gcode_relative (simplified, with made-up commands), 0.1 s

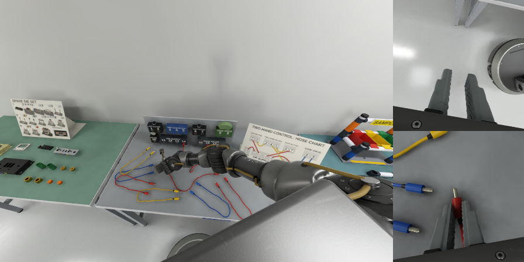R 631 19 20, 58 19 -79, 31 -95 0, 11. L 330 583 341, 22 -12 -97, -48 -88 0, 20. Base. Head -21 46. Camera 125 -29 812, 65 -26 -72, -37 -93 0

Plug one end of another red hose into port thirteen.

T1 G91 G1 X1.0 Y-2.7 Z12.8 A0.0 B0.0 C-0.5 S0.5
